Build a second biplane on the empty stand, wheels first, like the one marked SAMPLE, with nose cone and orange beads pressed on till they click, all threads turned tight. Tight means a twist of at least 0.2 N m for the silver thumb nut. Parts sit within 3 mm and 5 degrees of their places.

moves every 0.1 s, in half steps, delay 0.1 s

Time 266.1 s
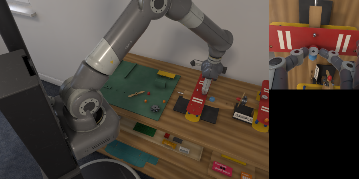C542 R591674446500600500537500593024t500475675i530604672m500522677r470602672e512552416

R500500500500426500500t500499500
R500500500500426500500i500508495r500509495
R502500500500432500500t500502501i500516487m500498501r500517488
R502506500500454500500t500503501
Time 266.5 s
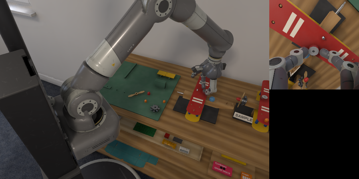C542 R591675446500600500481500598026t500474675i530612667m500524677r470611667e515552410

R500514500500480500500m500497501
Rt500499500m500496500
R498506502500504500500t500504499i500506495m500494498r500501499
R498506502500506502500t500512496i500503498m500481493r500498501
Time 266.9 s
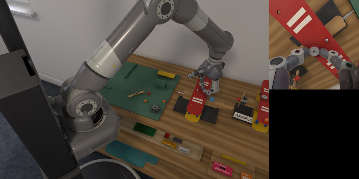C542 R591676446500600500466500594023t500476676i530619662m500522678r470623659e517552409

R498506500500512502500t500521491i500498501m500470486r500494505
R498506500500536500500t500523490i500492506m500468484r500492507
R498504500500564500500i500492506m500468484r500493505
R498504500500576500500i500492506r500494504
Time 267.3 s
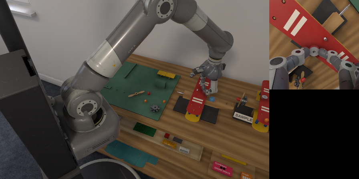C542 R591676446500600500479500598018t500478675i530618663m500520677r470616665e516553410

R500504502502578500500t500521492i500492505r500495503e487504529
R500504502502580500500i500492505r500493504
R498504502500576500500i500492505r500493505
R498504502500548500500i500492505r500492504
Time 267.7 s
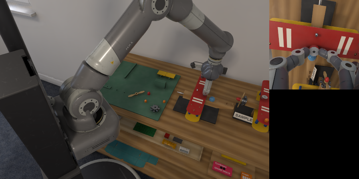C542 R591676446500600500542500591019t500478675i530607670m500520677r470607670e513553415

Ri500492504
Rr500500499
Ri500496502r500497501
Rt500516494i500498501m500475490r500496502
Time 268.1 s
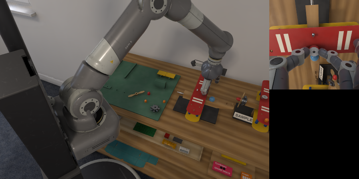C542 R591676446500600500553500585019t500478675i530598675m500520677r470602673e512553417

Rt500506498i500501500m500491497r500497502
Rt500499500i500502499m500501500r500501500
Rt500498500m500502500r500502499
Rt500497500m500503500
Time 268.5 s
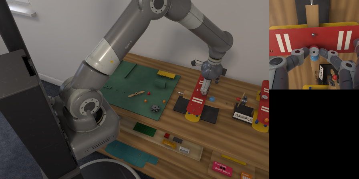C542 R591676446500600500553500585021t500477675i530599675m500521678r470599675e512553417

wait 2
Rt500498500
hold
R498500502t500498501m500502500
R498494502t500498501
R492484506
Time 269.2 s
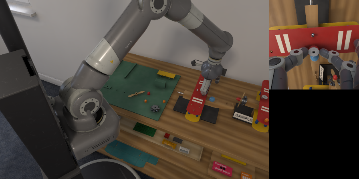C542 R591676446500600500554500584026t500474675i530600674m500523677r470600674e512553417

R483476511500498500500m500499500
R467476522500494500500i500512493m500501500r500512493
R450482536500490500500t500497500i500516490m500503500r500516490
R434492549500486502500i500516490r500516489
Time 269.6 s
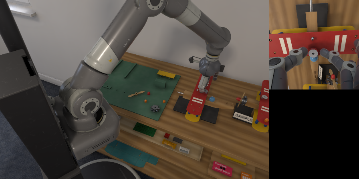C542 R588672448500600500553500585028t500473675i530600674m500524677r470600674e509550417

R425500556500484502500i500515489m500503500r500514489
R421508558500484500500i500510492r500510492
R419512558500484500500i500507494r500507494
R417514558498482500500r500504497
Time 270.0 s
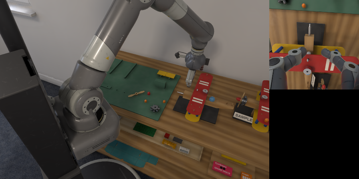C542 R573671459500600501543499590034t500470675i530619662m500527677r470619661e500546420

R419514560500482500500i500502498
R419514560500482500500
R419514558500484500500
R417516558500484502500
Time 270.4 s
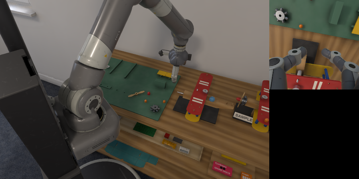C542 R553674474501600500529500596035t500470675i530624658m500528678r470625657e493544424

R419516558500484502500
R419518558500482500500
R419518558500482500500e466508530
R419518558500484500500
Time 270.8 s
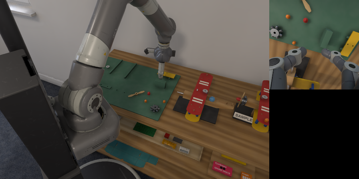C542 R534678487500600500516500599035t500470675i530624657m500528678r470625657e487544429

R419518560502484500500
R419516558502482500500
R421516556500482500500
R421518558500484500500
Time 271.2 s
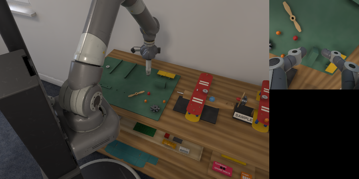C542 R518682499500600500505500600035t500470675i530624657m500528678r470625657e479547436

R419520560500484500500
R419518558500484500500
R419518556502484502500
R419518558502482502500
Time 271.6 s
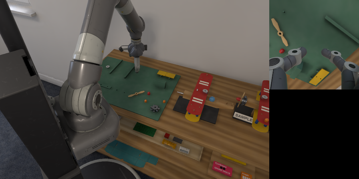C542 R500686512501600499492501600035t500470675i530624657m500528678r470625657e473552444

R421518558502482500500
R419518558502484500500
R419520558500484500500e458536534
R421520558500482500500
